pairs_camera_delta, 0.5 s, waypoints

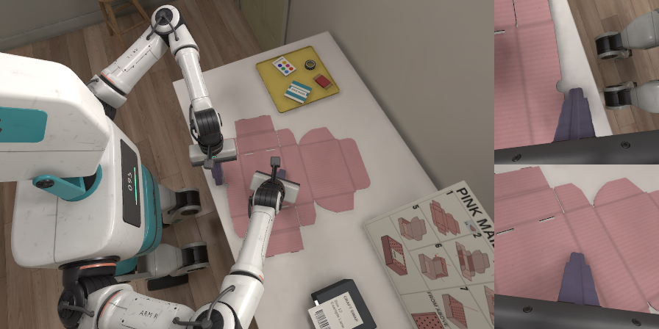R 113 30 894, 25 -22 94, 94 29 -18, 0. L -93 52 898, 3 61 79, -98 16 -9, 0. Base. Camera 863, -4 -38 -93

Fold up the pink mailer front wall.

R: position x=-6 y=+9 z=+19 rotation rx=-1.7 ry=-1.9 rz=+0.4 | L: position x=+19 y=-3 z=+4 rotation rx=-0.2 ry=+0.2 rz=+0.3 | base forward=+0 left=+0 turn_left=+0.0
